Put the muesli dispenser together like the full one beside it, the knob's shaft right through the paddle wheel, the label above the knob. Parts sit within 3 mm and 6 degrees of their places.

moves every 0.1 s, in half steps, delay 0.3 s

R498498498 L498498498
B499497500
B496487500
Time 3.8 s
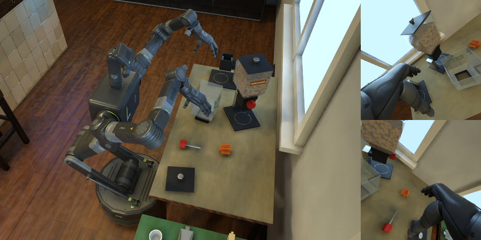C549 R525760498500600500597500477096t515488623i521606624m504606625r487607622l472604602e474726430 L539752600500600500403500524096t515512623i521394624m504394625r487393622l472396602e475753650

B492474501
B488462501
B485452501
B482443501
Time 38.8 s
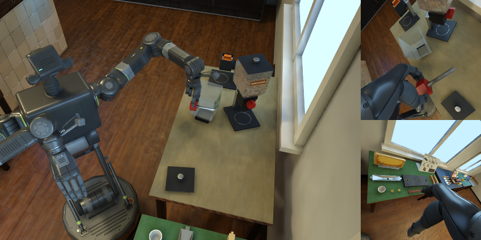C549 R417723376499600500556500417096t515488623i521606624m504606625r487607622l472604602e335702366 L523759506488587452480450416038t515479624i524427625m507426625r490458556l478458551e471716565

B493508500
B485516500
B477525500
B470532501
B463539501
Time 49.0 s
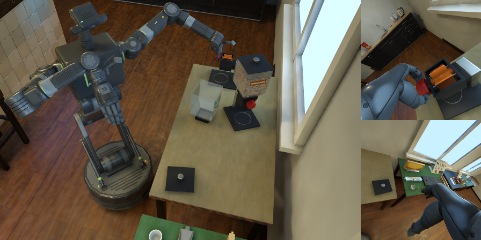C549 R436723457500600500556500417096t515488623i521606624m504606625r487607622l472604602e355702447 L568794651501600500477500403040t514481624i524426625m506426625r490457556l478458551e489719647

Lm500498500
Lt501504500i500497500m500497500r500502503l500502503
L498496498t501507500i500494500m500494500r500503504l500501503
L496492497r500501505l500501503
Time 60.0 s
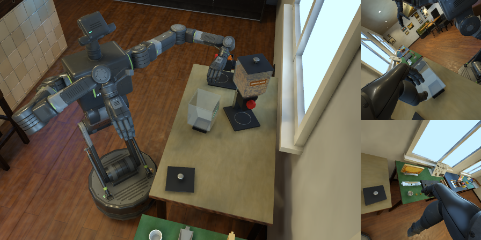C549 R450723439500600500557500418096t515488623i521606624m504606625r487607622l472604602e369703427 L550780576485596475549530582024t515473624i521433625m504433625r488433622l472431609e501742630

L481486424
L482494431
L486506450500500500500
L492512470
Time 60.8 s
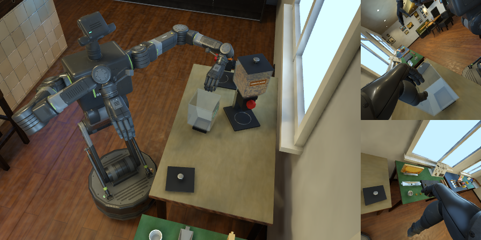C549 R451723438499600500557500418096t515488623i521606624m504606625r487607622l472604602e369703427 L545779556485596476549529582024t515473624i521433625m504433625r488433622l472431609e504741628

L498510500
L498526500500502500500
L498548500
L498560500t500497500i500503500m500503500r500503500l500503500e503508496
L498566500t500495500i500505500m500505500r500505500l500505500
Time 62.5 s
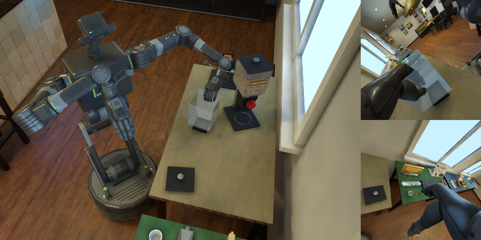C549 R451723439499600500557500418096t515488623i521606624m504606625r487607622l472604602e369703427 L545799556485596475550529582002t515462625i521442626m504447626r488448622l472446609e506741626

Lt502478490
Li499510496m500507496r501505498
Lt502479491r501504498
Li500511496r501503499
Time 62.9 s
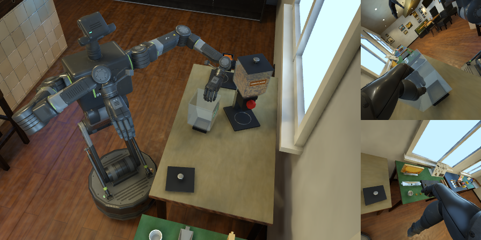C549 R451723439499600500557500418096t515488623i521606624m504606625r487607622l472604602e369703427 L545799556485596476550529582000t515460624i521445625m504448625r487449622l472448609e506741626

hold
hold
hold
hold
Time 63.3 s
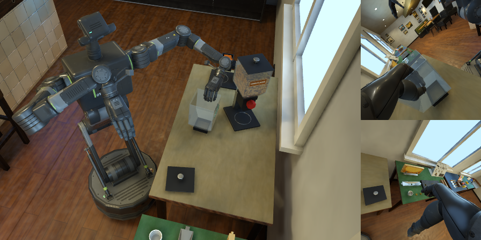C549 R451723439499600500557500418096t515488623i521606624m504606625r487607622l472604602e369703427 L545799556485596476550528582000t516459624i521445625m503448625r488450622l472449609e506741626

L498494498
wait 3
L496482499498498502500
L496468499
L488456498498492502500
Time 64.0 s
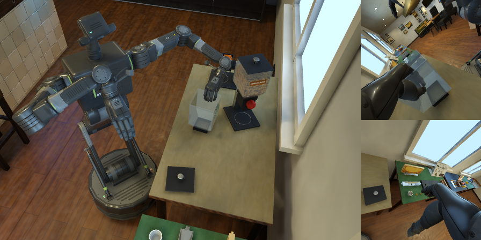C549 R451723439499600500557500418096t515488623i521606624m504606625r487607622l472604602e369703427 L545799556485596476550528582000t516460624i521445625m503448625r488450622l472449609e506741626

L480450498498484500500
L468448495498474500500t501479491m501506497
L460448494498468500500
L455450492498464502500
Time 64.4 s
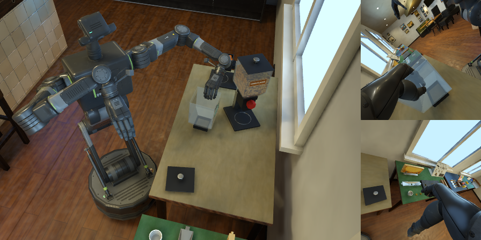C549 R451723438499600500557500418096t515488623i521606624m504606625r487607622l472604602e369703427 L544794556485596475547529584000t516460624i521446625m503448625r488450622l472449609e505742628

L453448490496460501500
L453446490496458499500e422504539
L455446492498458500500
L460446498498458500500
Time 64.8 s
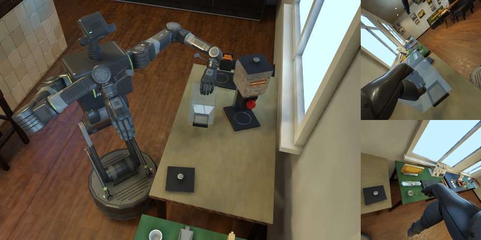C549 R450723439499600500557500418096t515488623i521606624m504606625r487607622l472604602e369703427 L537785555491596473528529592000t516460624i521446625m504448625r488450622l472449609e493742636

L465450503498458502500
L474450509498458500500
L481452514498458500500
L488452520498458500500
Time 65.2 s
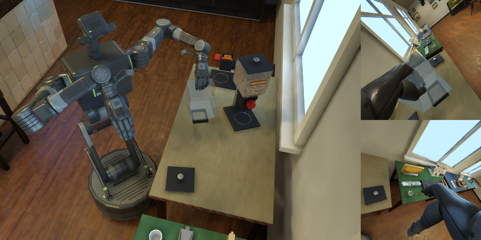C549 R450723439499600500557500418096t515488623i521606624m504606625r487607622l472604602e369702427 L529775554500596471500529596000t516460624i521446625m504448625r488450622l472449609e479741643

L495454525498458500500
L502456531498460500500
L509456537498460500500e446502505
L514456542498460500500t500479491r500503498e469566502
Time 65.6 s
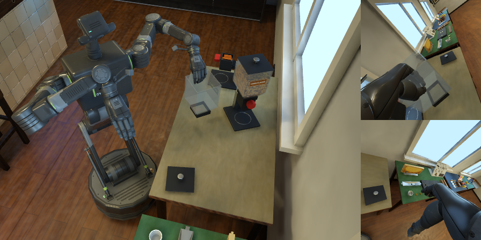C549 R450723439499600500557500418096t515488623i521606624m504606625r487607622l472604602e369702427 L526765558509596473470529591000t516460624i521446625m504448625r488450622l472449609e462733647

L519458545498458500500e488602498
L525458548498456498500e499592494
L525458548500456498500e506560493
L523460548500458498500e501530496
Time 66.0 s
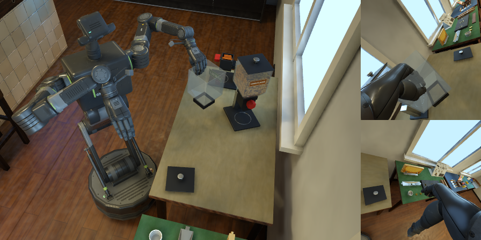C549 R450723439500600500557500418096t515488623i521606624m504606625r487607622l472604602e369703427 L528758565515596475449529581000t515460624i521446625m504448625r488450622l472449609e455735647

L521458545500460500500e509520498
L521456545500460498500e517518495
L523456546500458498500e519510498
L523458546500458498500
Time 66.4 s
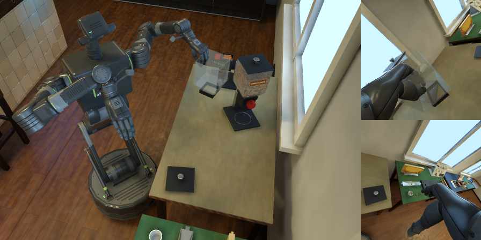C549 R451723439499600500557500418096t515488623i521606624m504606625r487607622l472604602e369703427 L533751576522596481428529563000t515460624i521446625m504448625r487450621l472449609e455748646

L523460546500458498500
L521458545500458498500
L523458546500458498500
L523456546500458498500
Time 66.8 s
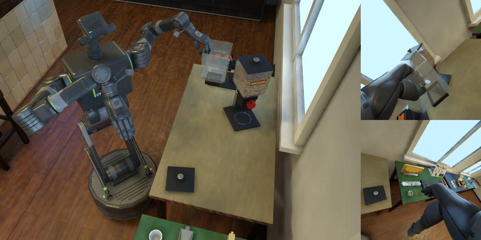C549 R451723439499600500557500418096t515488623i521606624m504606625r487607622l472604602e369703427 L538743586526596487413529540000t515460624i521446625m504449625r487450621l472449609e458749646

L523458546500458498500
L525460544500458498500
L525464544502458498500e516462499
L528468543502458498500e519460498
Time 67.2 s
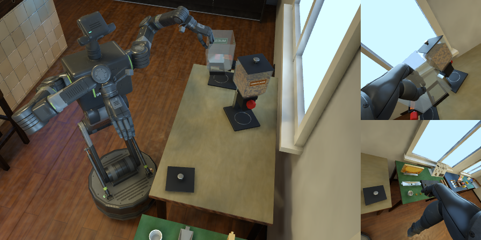C549 R450723439500600500557500418096t515488623i521606624m504606625r487607622l472604602e369703427 L543736596528596495405529514000t515460624i521446625m504448625r487450621l472449609e458740647

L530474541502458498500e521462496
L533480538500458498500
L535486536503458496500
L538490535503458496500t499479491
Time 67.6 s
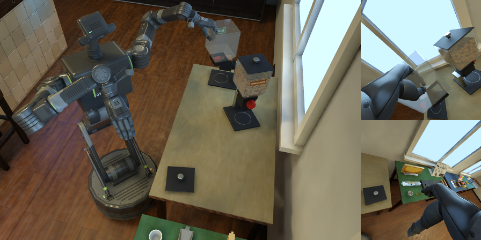C549 R450723439499600500557500418096t515488623i521606624m504606625r487607622l472604602e369703427 L548730606528596504405528486000t515460624i521446625m504448625r487450621l472449609e461732647

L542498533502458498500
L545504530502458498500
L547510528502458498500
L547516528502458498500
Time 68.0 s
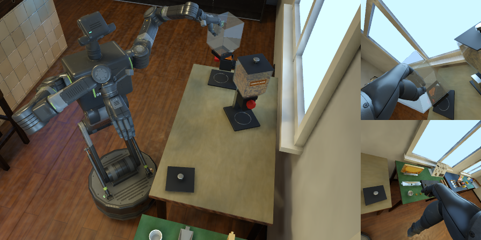C549 R450723439500600500557500418096t515488623i521606624m504606625r487607622l472604602e369703427 L555728614526596512413529460000t515460624i521446625m504449625r487451621l472449609e466724645

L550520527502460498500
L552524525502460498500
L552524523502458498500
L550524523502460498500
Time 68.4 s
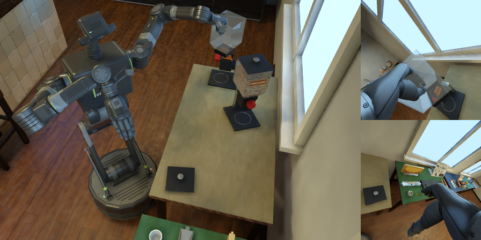C549 R450723439500600500557500418096t515488623i521606624m504606625r487607622l472604602e369703427 L565732621522596518428528437000t515460624i521446625m504448625r487450621l472449609e475718642

L546522522502462498500
L539520518502468498500
L532518515504474499500
L519516508504484499500
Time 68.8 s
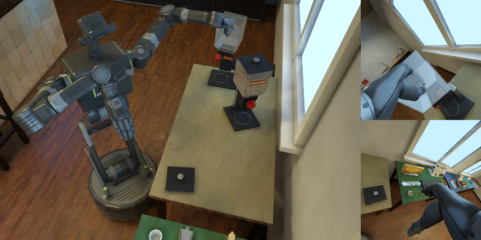C549 R451723439500600500557500418096t515488623i521606624m504606625r487607622l472604602e369703427 L575737626516596524447528420000t515460624i521446625m504448625r487450621l472449609e488716637

L508516502
hold
L496500497
hold
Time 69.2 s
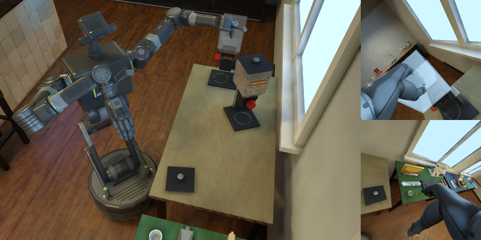C549 R451723439499600500557500418096t515488623i521606624m504606625r487607622l472604602e369703427 L581742630512596527461529413000t515460624i521446625m504449625r487450621l472449609e496717632

hold
hold
L498498498
L498502498
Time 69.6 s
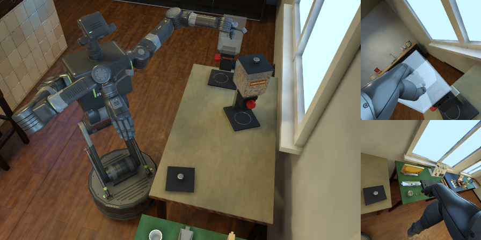C549 R450723439500600500557500418096t515488623i521606624m504606625r487607622l472604602e369703427 L581743630512596527461529413000t515460624i521446625m504449625r487450621l472449609e496718632

L497506495
L495506495
L495508495
L496508497
L496508497
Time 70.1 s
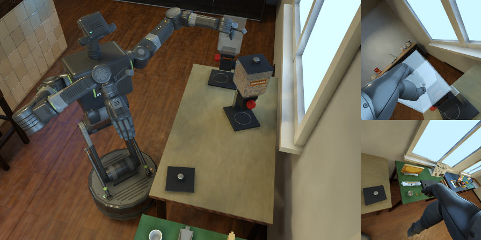C549 R451723439499600500557500418096t515488623i521606624m504606625r487607622l472604602e369703427 L581745630512596527461529413000t515460624i521446625m504448625r487450621l472449609e496718632

L496506497
L496506497
L496506497
L496508497
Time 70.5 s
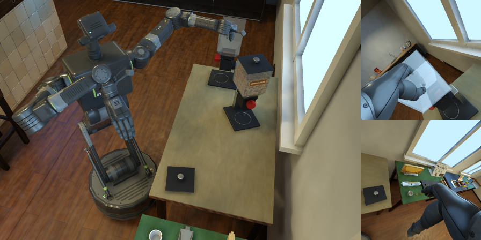C549 R451723439499600500557500418096t515488623i521606624m504606625r487607622l472604602e369703427 L581747629512596527461529413000t515460624i521446625m504449625r487450621l472449609e496718632

L498508498
L498508498
L498506498
L498506498
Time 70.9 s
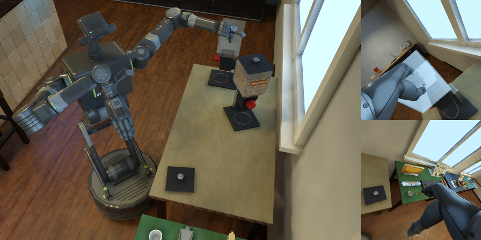C549 R451723439499600500557500418096t515488623i521606624m504606625r487607622l472604602e369703427 L580750629512596527461529413000t515460624i521446625m504449625r487450621l472449609e495718633

L498506498504500499500
hold
L498504498
hold
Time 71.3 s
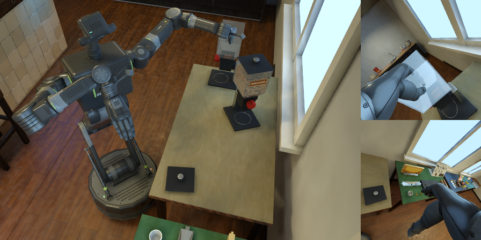C549 R451723439499600500557500418096t515488623i521606624m504606625r487607622l472604602e369703427 L580752629512596527461529413000t515460624i521446625m504449625r487450621l472449609e495719633

hold
L500496500
hold
hold
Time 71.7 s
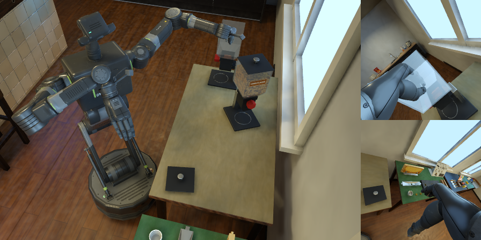C549 R450723439500600500557500418096t515488623i521606624m504606625r487607622l472604602e369703427 L580752629513595527461530413000t515460624i521446625m504449625r487450621l472449609e495719633

Lr501502499
hold
L498494498
hold
hold
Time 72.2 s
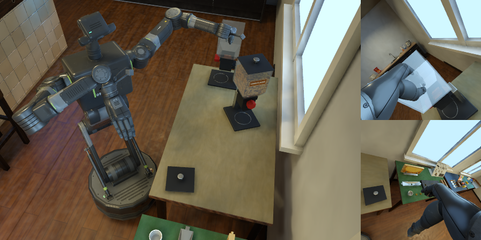C549 R450723439500600500557500418096t515488623i521606624m504606625r487607622l472604602e369703427 L580752629512595527461530413000t515460624i521446625m504449625r488450621l472449609e495719633

hold
Lt499479491i500509496r500501500
L498498498500500500500t499490497i500505499m500503499
Lt500501500i499500500m500499500r500500499
Li500499500r500499500l500499500
L498498498t500501500i500498500m500498500r500498500l500498500
Lt500501500i500498500m500498500r500497500l500497500
Lt500503500i500497500m500497500r500496500l500496500
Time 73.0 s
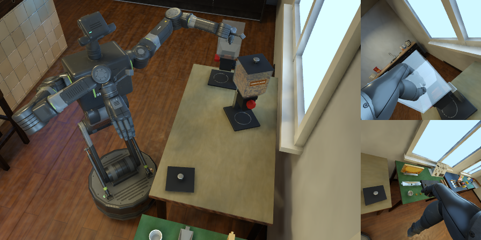C549 R450723439500600500557500418096t515488623i521606624m504606625r487607622l472604602e369703427 L580752629512596526461529413000t515461624i521445625m504448625r488450622l472449609e495719633

Lt500510500i500490500m500489500r500492499l499489500
Li500487500m500489500r500491500
Li500488500r500490500l501491500
Lt500502500i500497500r500493501l501493501
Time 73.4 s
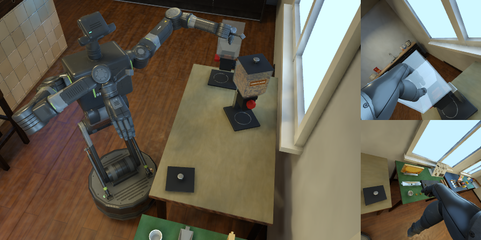C549 R450723439499600500557500418096t515488623i521606624m504606625r487607622l472604602e369703427 L580752629512596527461529413004t515463625i520443625m504446625r488447621l472446609e495719633

Li500503500
hold
L498490498r500499500
L498478498
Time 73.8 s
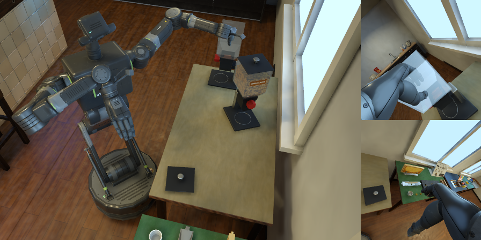C549 R450723439499600500557500418096t515488623i521606624m504606625r487607622l472604602e369703427 L580752629512596527461530413025t515472624i521430625m504435625r488436621l473435609e495719633

L498454498
L498426498
L497410495
L496412491500502500500t500501500m500499500r500499500e507472487
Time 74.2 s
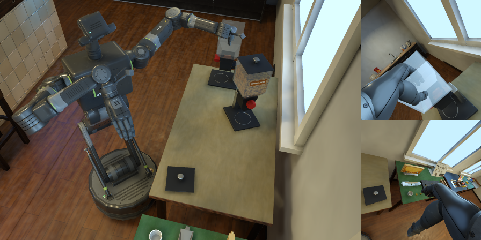C549 R450723439499600500557500418096t515488623i521606624m504606625r487607622l472604602e369703427 L580750629512596527461530413022t515472625i521434625m504435625r488434622l473432610e495719633

L489436473500508500500t500506500i500494500m500493500r500493500l500494500e494456491
L479466453502514502500t500510500i500491500m500490500r500490500l500490500e481448494
L469490426502524502500e472446498
L461506406499530504500e470448496
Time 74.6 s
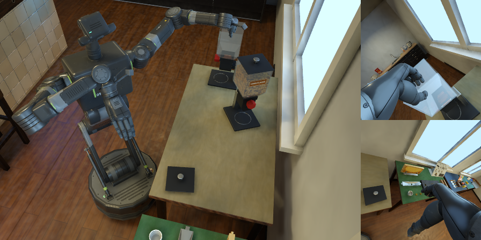C549 R450723439499600500557500418096t515488623i521606624m504606625r487607622l472604602e369703427 L580735629512596527460529413023t515472625i521434625m504435625r488434621l473432610e497716631

L455518394499534506500e478466499
L454526390499534506500e485472495
L455534394499534506500e493480494
L456542397498536508500e501492494
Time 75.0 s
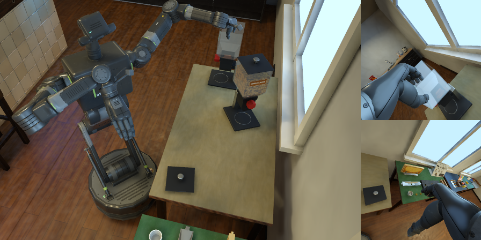C549 R450723439499600500557500418096t515488623i521606624m504606625r487607622l472604602e369703427 L575732616514596526448529420041t515481625i521425625m504425625r488424622l473422610e492705630

L456550399498536508500
L458556399499536506500
L459556402499534506500
L459556402501536506500
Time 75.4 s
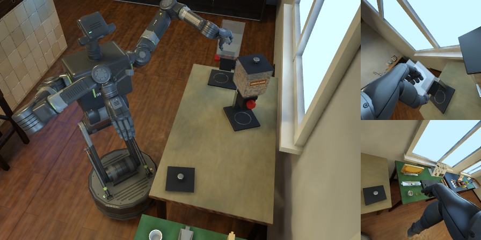C549 R450723439499600500557500418096t515488623i521606624m504606625r487607622l472604602e369703427 L566738596516596522430527434042t515482624i521425625m504425625r488424622l473422610e490701629

L459556403501534506500
L459556403499536506500
L459558403498534508500
L459556403498534508500
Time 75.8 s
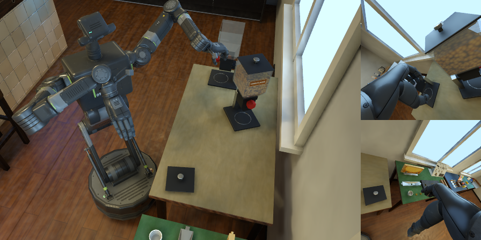C549 R450723439499600500557500418096t515488623i521606624m504606625r487607622l472604602e369703427 L559750576517597518415524453042t515482624i521425625m504425625r488424622l473422610e496705627

L459558403501534506500
L459558403499536506500
L459558403499536506500
L459556403499536506500
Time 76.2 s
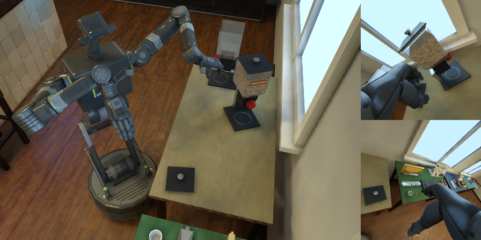C549 R450723439499600500557500418096t515488623i521606624m504606625r487607622l472604602e369703427 L551761557516598514405519474042t515482624i521425625m504425625r488424622l473422610e506712622

L457556403501536506500
L457556401501534506500e545624424
L457554401499534506500e531612423
L457554401499536506500
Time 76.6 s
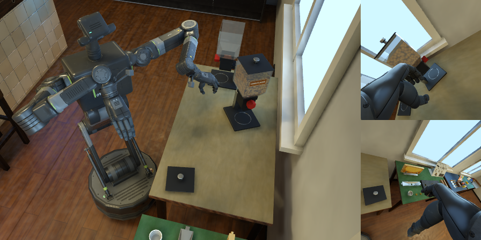C549 R451723439499600500557500418096t515488623i521606624m504606625r487607622l472604602e369703427 L543773539515598510401516497042t515482625i521425625m504425625r488424622l473422610e519728612

L457556403499536506500
L459554403499534506500
L457554403499534506500
L457554403499534506500
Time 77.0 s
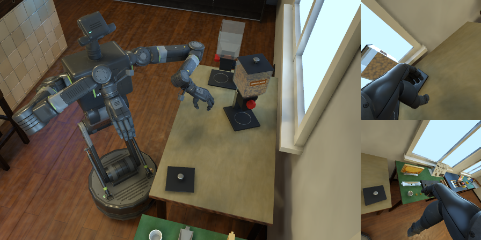C549 R451723438499600500557500418096t515488623i521606624m504606625r487607622l472604602e369702427 L535784519513599507403511521042t515482624i521425625m504425625r488424622l473422610e526751596

L457554405499534506500
L457552403499536506500
L457552403499536504500e489540434
L457550403499536504500e485540434
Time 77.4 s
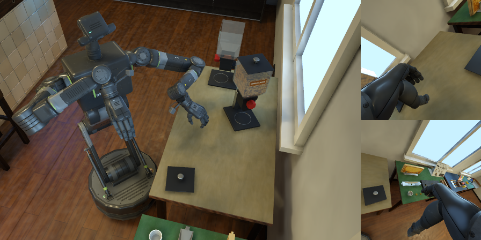C549 R451723438499600500557500418096t515488623i521606624m504606625r487607622l472604602e369702427 L527795500510599504410507543042t515482624i521425625m504425625r488424622l473422610e526766582

L457552403499534506500e479542434
L457550401499534506500e475540435
L459550403499534506500
L459550403499536506500
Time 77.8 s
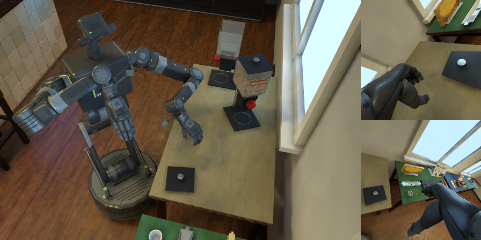C549 R451723438499600500557500418096t515488623i521606624m504606625r487607622l472604602e369703427 L519806481507600502423504563042t515482625i521425625m504425625r488424622l473422610e523775568

L460548408499534506500
L464542417499530506500
L471532435499522504500
L481522455497516504500
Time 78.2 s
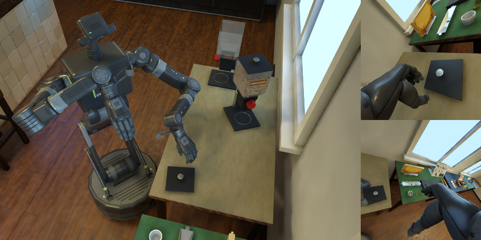C549 R451723438499600500557500418096t515488623i521606624m504606625r487607622l472604602e369702427 L511817461503600501440501580042t515482625i521425625m504425625r488424622l473422610e518782555

L489510475
L496504491498504502500
hold
L502498502500500500500
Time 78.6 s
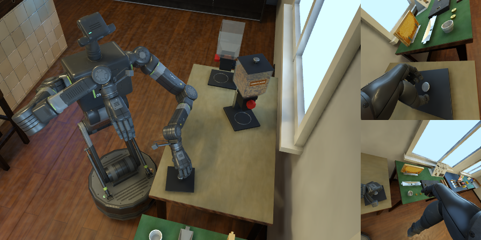C549 R451723438499600500557501418096t515488623i521606624m504606625r487607622l472604602e369702427 L505824447501600501454499589042t515482625i521425625m504425625r488424622l473422610e514784545

hold
hold
L504504501500498500500
L510512502
